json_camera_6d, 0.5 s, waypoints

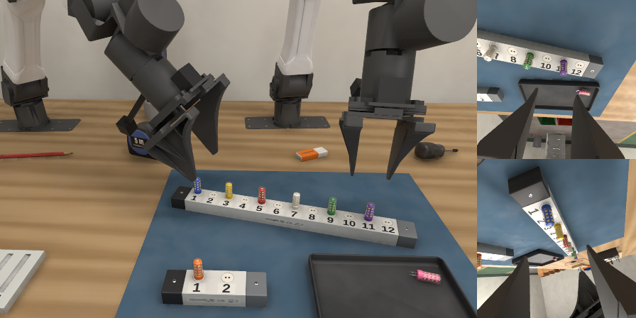R -57 2 537, 66 73 20, 37 -54 76, 70. L 179 14 486, -7 99 12, 97 9 -22, 44. Camera 1154, 0 -87 -50
{"right": {"position": [-0.057, 0.002, 0.537], "rotation": [-0.656, 0.424, 0.624, 0.371, -0.538, 0.757], "gripper": 0.070}, "left": {"position": [0.179, 0.014, 0.486], "rotation": [0.225, -0.106, 0.968, 0.972, 0.095, -0.216], "gripper": 0.044}}

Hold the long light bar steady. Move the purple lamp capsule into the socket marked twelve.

{"right": {"position": [-0.034, 0.031, 0.529], "rotation": [-0.756, 0.429, 0.494, 0.278, -0.472, 0.836], "gripper": 0.071}, "left": {"position": [0.180, 0.044, 0.481], "rotation": [0.293, -0.239, 0.926, 0.956, 0.109, -0.274], "gripper": 0.044}}
